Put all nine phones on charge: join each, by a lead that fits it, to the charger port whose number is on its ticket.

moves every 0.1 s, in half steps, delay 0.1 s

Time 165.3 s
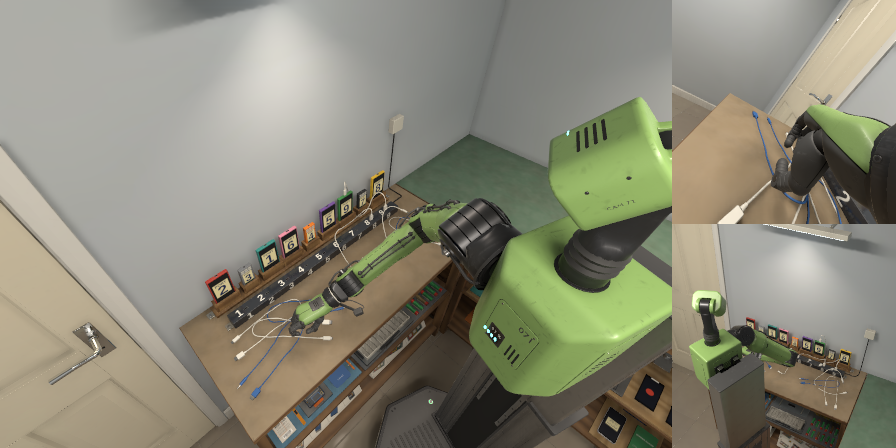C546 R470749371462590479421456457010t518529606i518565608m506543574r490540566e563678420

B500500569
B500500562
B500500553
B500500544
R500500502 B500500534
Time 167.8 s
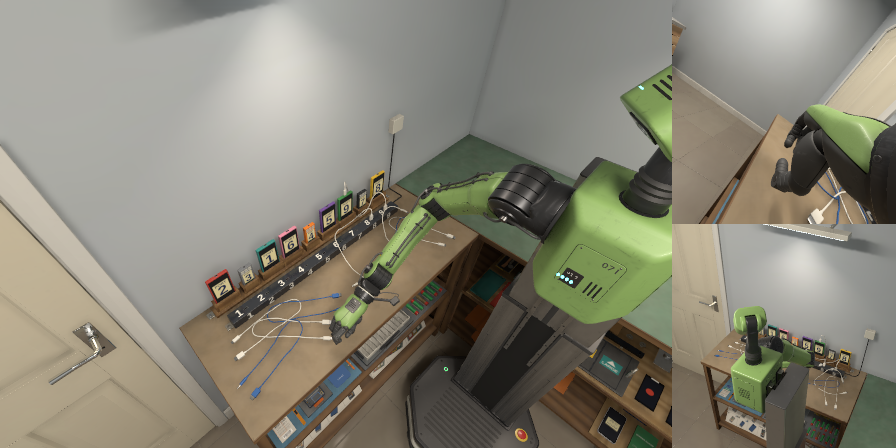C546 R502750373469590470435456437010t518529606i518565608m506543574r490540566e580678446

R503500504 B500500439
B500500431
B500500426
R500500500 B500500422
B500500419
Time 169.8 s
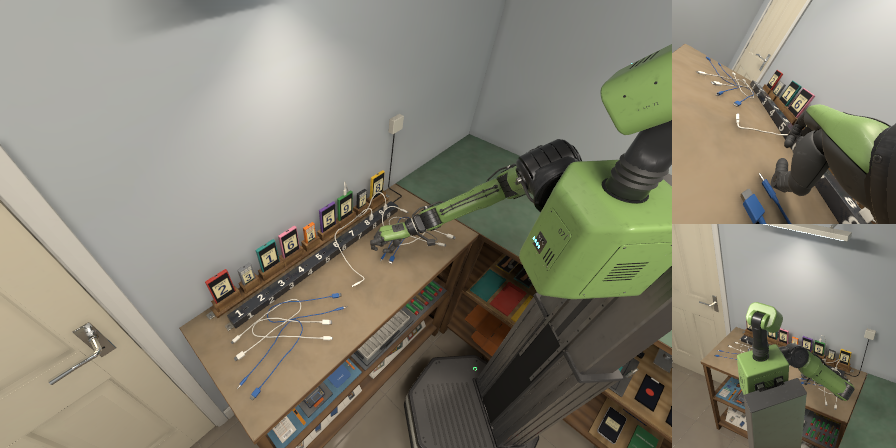C546 R538749455456590495411456491010t518529606i518565608m506543574r490540566e642678464

R490490488497512492500t500504499i501496498m500500499
R485484481497520486500t499502500i500497500m500501500
R484480476494526483500t500503498i501496498m500500499
R482476475493530482500t501507497i501492497m500500497r500500497
R484476476491532483500t500499500i500499500m500500501r500500501
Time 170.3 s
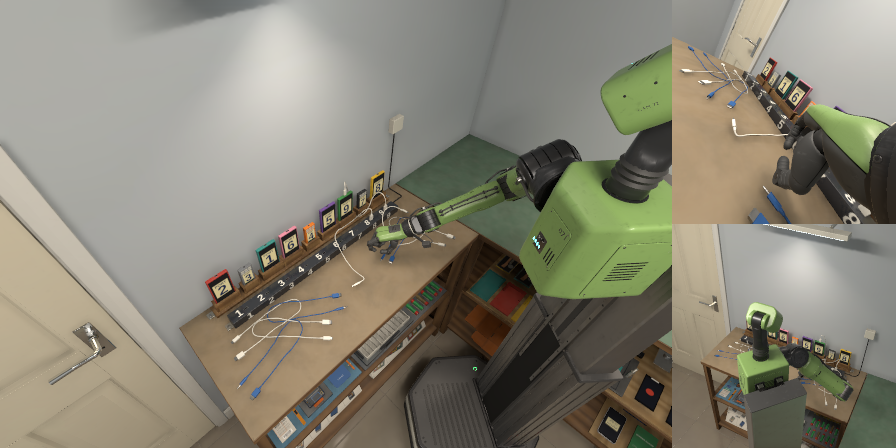C546 R535746451467594498406467509002t518534605i519558606m507543573r490540565e641681462

R487474476491534483500t500498502i499503502r500500501
R487474476490536485500
R485474475487538485500
R485474475484540485500i500501500
R485474475484542485500
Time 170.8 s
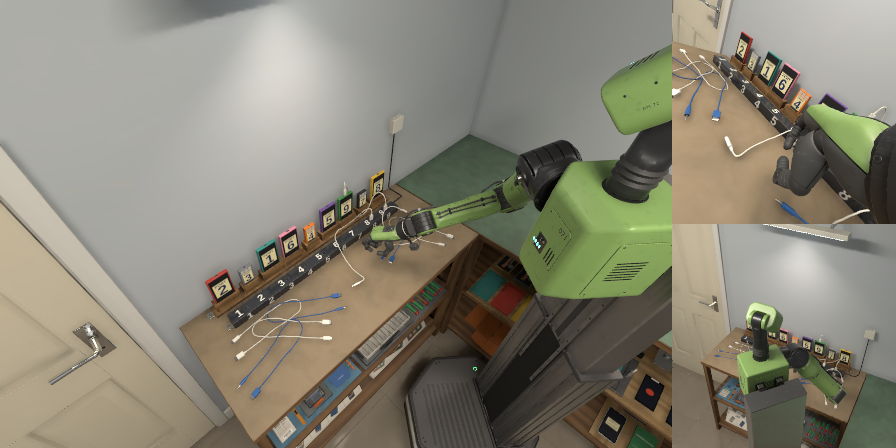C546 R532740445478598497410481539005t518532607i518561608m507544575r490540566e637687456

R485474478483542483500
R484476476483542483500
R485474475481544482500
R485474475481544479500
R485472475481542479500
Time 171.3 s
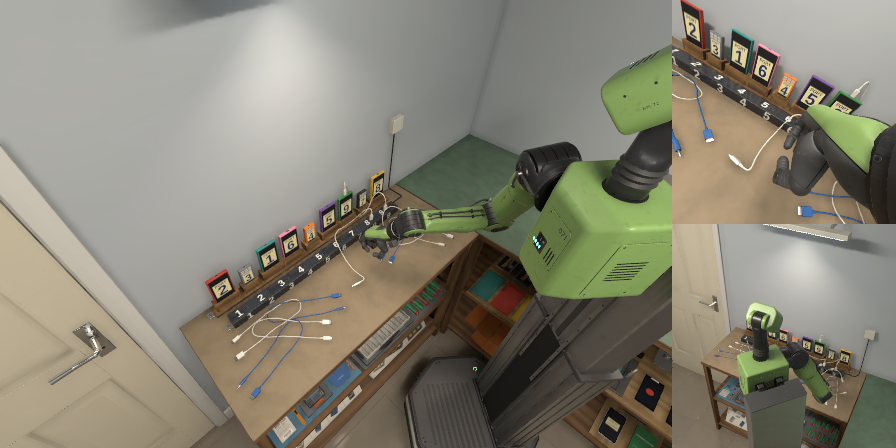C546 R529733439490599487430502572005t518532607i518562608m507544575r490540566e625696445

R490478479485534483500
R494484486490522488500
R498492493494512492500
R499496499498504496500
hold
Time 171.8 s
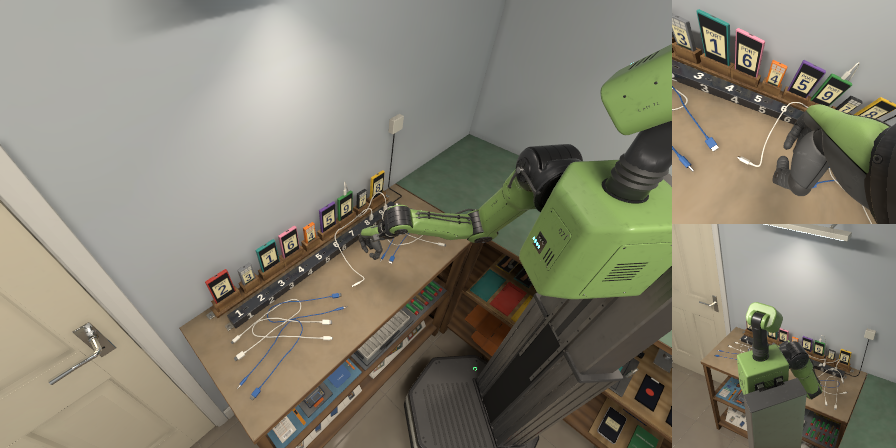C546 R527729434497598479449517584005t518532607i518562608m507544575r490540566e612700437

R500500500
hold
hold
hold
R501500501
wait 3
R500504500
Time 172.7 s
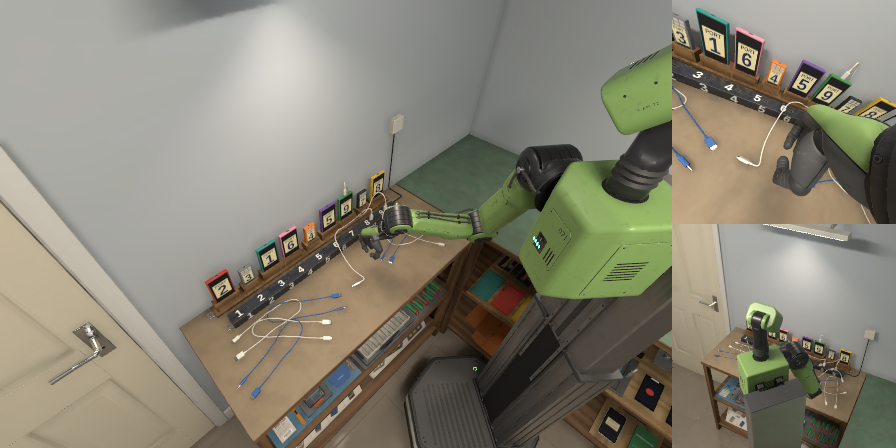C546 R527729434497598479449517584005t518532607i518562608m507544575r490540566e612699437

R500518500e500518500
R500534500e500536500
R500548500e501546499
R499554499e503546497
R500552497e503546497
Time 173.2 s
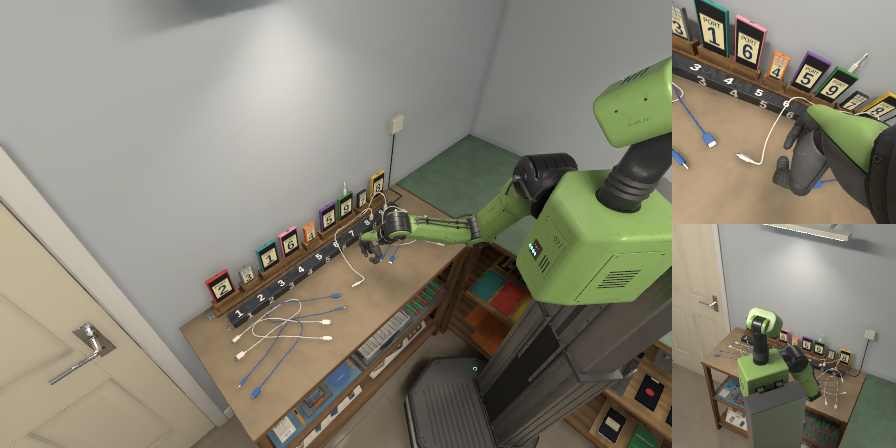C546 R527737435497598479449517584005t518532607i518562608m507544575r490540566e612705437

R501548499e501546499
R500538500e499544501
R500524500e496536502
hold
hold
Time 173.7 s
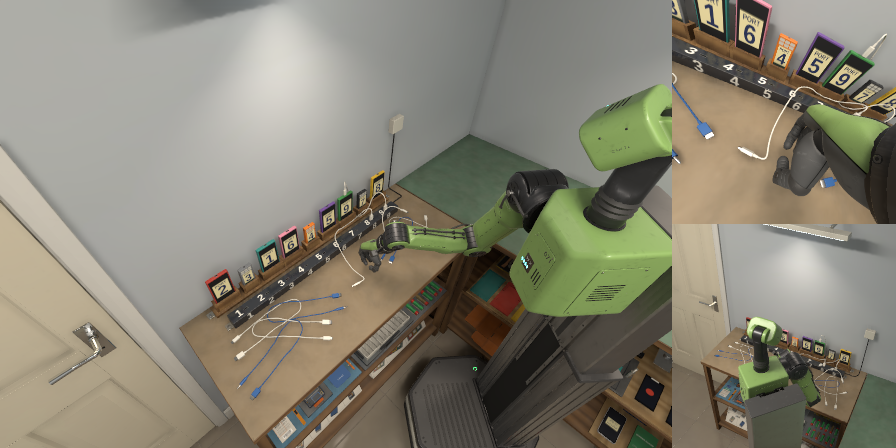C546 R527746434497598479449517584005t518532607i518562608m507544575r490540566e612717437

hold
hold
hold
R493530496497500500500
R488554492494498500500
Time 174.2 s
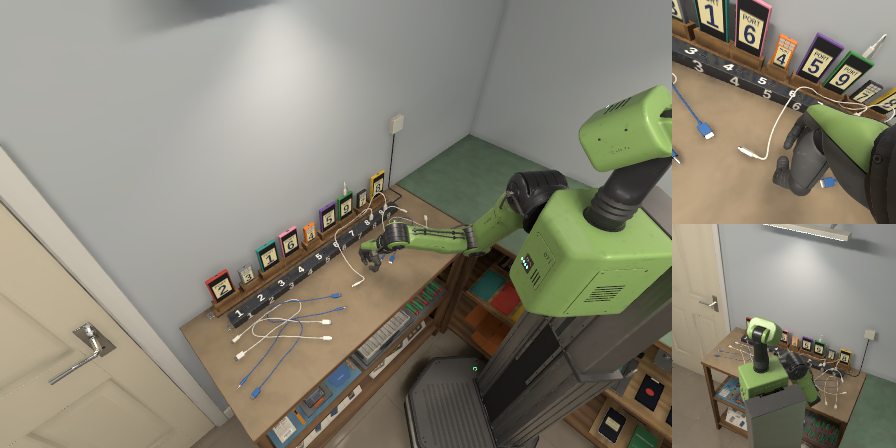C546 R527746434497598479449517584005t518532607i518562608m507544575r490540566e612717437

R491546492
hold
R500502500500500500500
hold
hold
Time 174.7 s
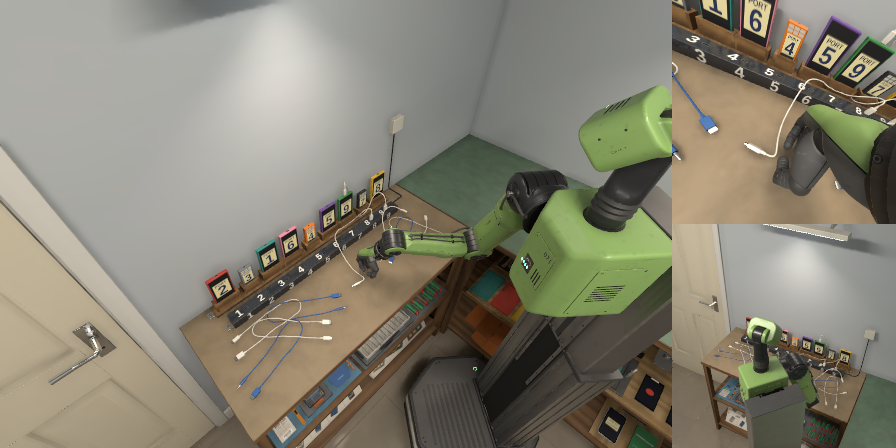C546 R525754433498597476448519583005t518532607i518562608m507544575r490540566e612718434

hold
R483506503501496482500
R470508505502492463500
R462502499498490453500
R469496492496488455500
R484504488495490473500
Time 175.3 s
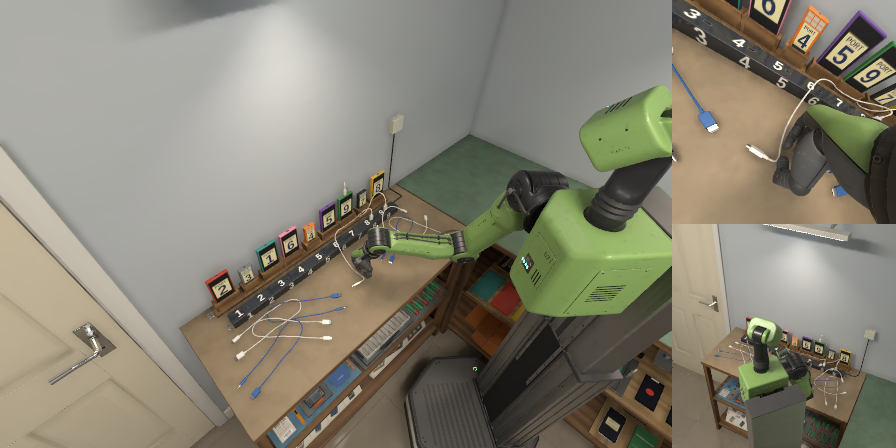C546 R522755434519595477449530581005t518532607i518562608m507544575r490540566e598717431

R500520489496496493500
R508528491
R508526491497500503500
R507522493
R506518494
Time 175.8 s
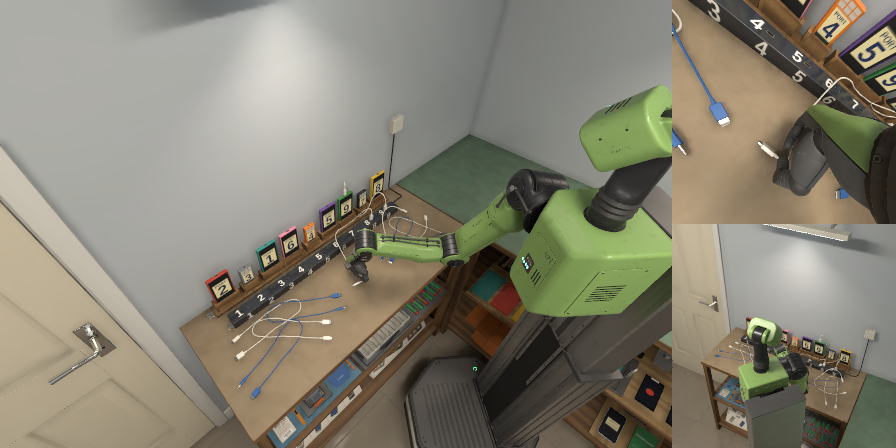C546 R521759431530592474450538577005t518532607i518562608m507544575r490540566e592716427

R504512496
R504514496t499504500i500497501
R504514496499500499500t499505500i500496501
Rt500504500
Ri500496501
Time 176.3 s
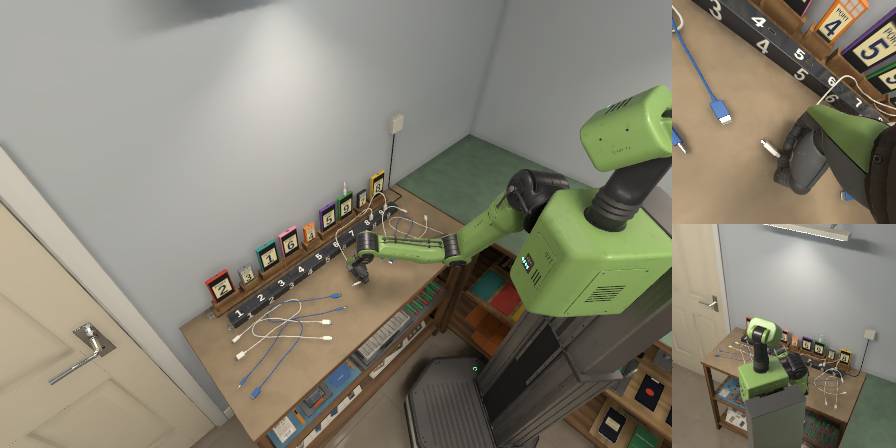C546 R521760431528592475449537577001t517535607i518560607m507544575r490540566e594716427

Rt500501500i500496501
Rt500501500i500496501
Rt500502500i501495500
Rt500503500i501495500
Rt500504500i501495499
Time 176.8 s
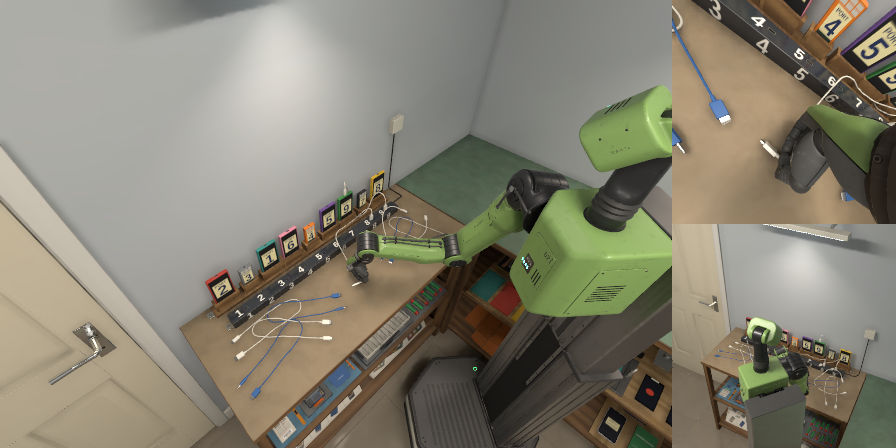C546 R521761431528592475449537577000t517538607i519554608m507543575r490540566e594717427

Rt500504500i500496500
Rt500504500i500496499
R503504494t501505499
R504496496t501506499
R503482497500500497500i501496498
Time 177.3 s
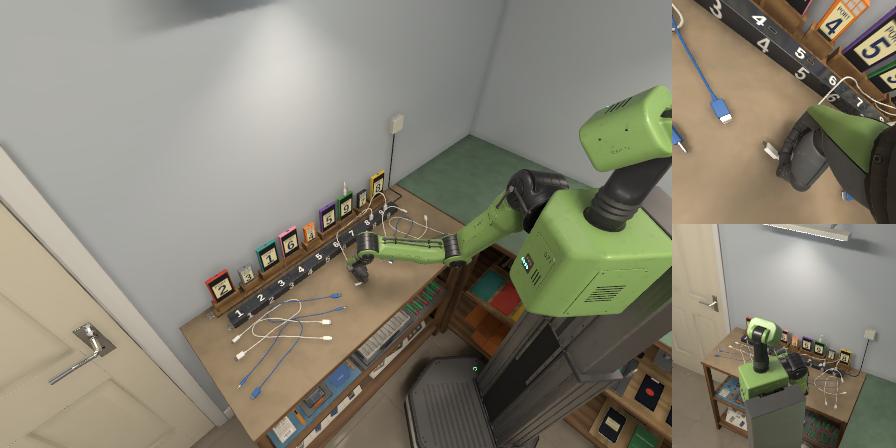C546 R521761430529592474449538577000t517541608i519551609m507543575r490540566e594717427

R500468497t501504497i501497498
R499462499501500499500t502510492i502490493m500500497r500500498
R499466499t503518487i503484488r500500497
R500478500t504522483i504480483m500500497r500500497
Rt503514491i502488491m500500497r500500497
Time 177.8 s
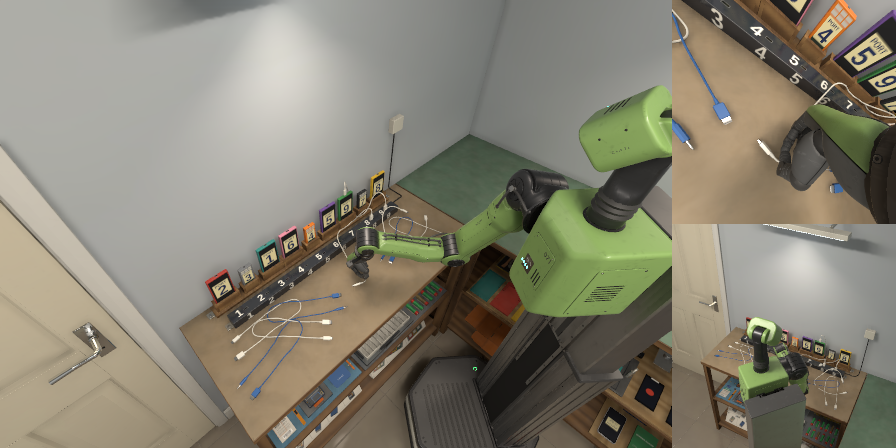C546 R521753430530592475449538578000t517542607i520551608m507544572r490540564e592716428

R500498500t502509494i501492495m500500497r500500497
Rt501505496i501495497m500500497r500500497
Rt501502498i500499499m500500497r500500497
Rt500501498i499500499m500500497r500501497
Ri500500499r500501499
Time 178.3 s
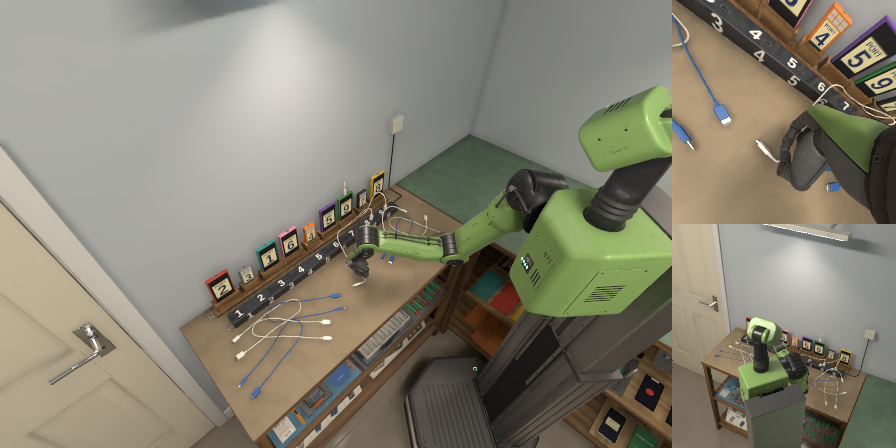C546 R521753430530592475450538578000t517541607i520551608m507544568r490541560e592716428

hold
R500504500500502503500t501501499m500500501r500500501
R499518504501508523500t501498500i500502500m500500503r500500502
R497534509502514544500t500492500i499507500m500500506r500499505
R503532506498516557500t500489500i498511501m500500506r500499506
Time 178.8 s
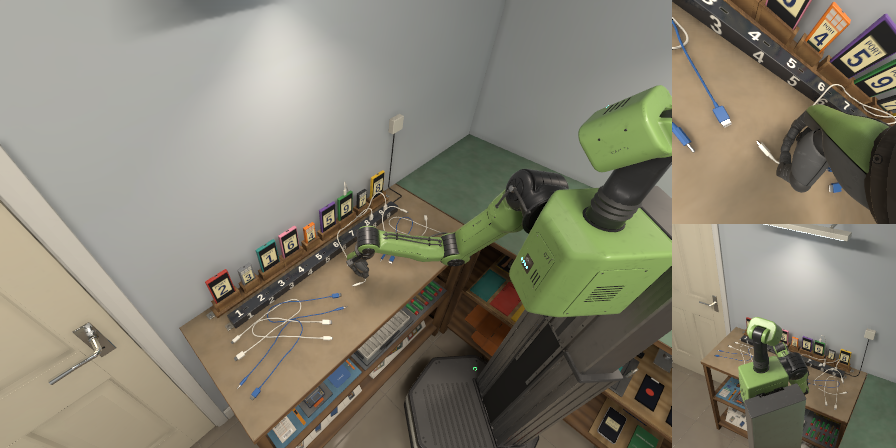C546 R521755431520595475449532580000t517540606i520554607m507544568r490541560e599717429

R507520498493514560500m500500505r500499505
R512504487487512560500t500496500r500500503
R514496480481510554500i499501500
R510502484485504536500i500499499
R503514494
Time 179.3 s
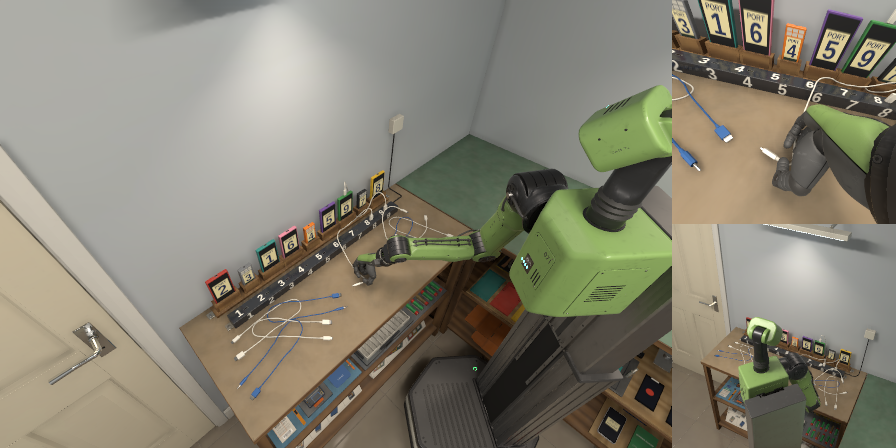C546 R521758429475591467447515583008t517531606i518564608m507543574r490540566e620718433

R499520499t500501501
R499520499
R499514499500500500500i499499500
R500508500t500503500i500496500
R500504500500500500500t500504500
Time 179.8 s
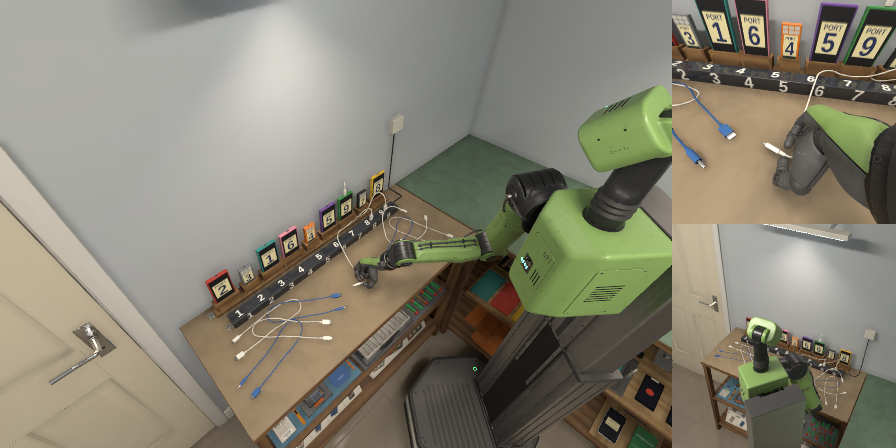C546 R521762428469588464446515583007t517531607i518563607m507543574r490540566e624718433

Ri500496501
Rt500503500i500496501
Ri500496501
Rt500502500i500495500
Rt500502500i500495500
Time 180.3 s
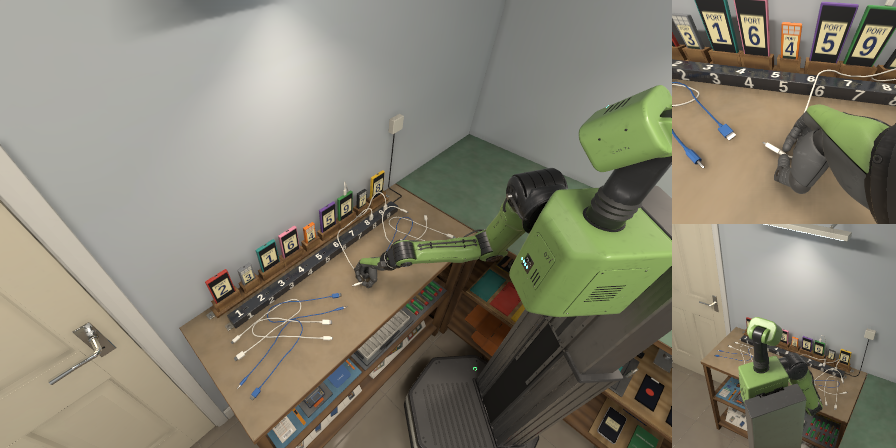C546 R521762428469588464446515583000t517536607i519556608m507543574r490540566e624718433

Rt500503500i501495500
Rt501502498i501496498
Rt501504497i501495497m500500499r500500499
Rt501505497i501495497m500500498r500500498
Rm500500497r500500497
